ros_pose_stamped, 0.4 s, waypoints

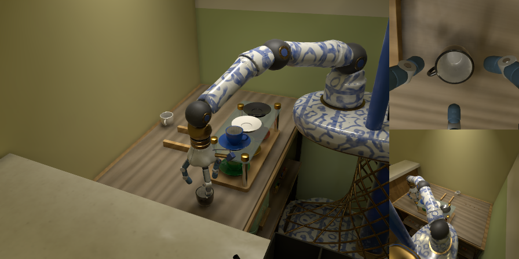R 382 548 107, 0 -1 -100, 33 94 -1, 79, tips 0 -48 146, 41 23 146, -41 24 146. Base. Camera -32 1288 839, 43 -73 -53, -88 -46 -7
pose: {position: {x: 0.3823, y: 0.5481, z: 0.1073}, orientation: {x: -0.169, y: -0.986, z: 0.003, w: 0.002}}
gripper: {position: 0.0792}
thumb: {thumb_x: 0.0000, thumb_y: -0.0477, thumb_z: 0.1463}
index: {index_x: 0.0413, index_y: 0.0234, index_z: 0.1461}
middle: {middle_x: -0.0413, middle_y: 0.0238, middle_z: 0.1463}
base: {forward: 0.0000, left: 0.0000, turn_left: 0.000}

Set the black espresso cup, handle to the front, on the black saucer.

pose: {position: {x: 0.3823, y: 0.5484, z: 0.0797}, orientation: {x: -0.168, y: -0.986, z: 0.001, w: 0.001}}
gripper: {position: 0.0794}
thumb: {thumb_x: 0.0000, thumb_y: -0.0475, thumb_z: 0.1463}
index: {index_x: 0.0416, index_y: 0.0235, index_z: 0.1461}
middle: {middle_x: -0.0415, middle_y: 0.0241, middle_z: 0.1463}
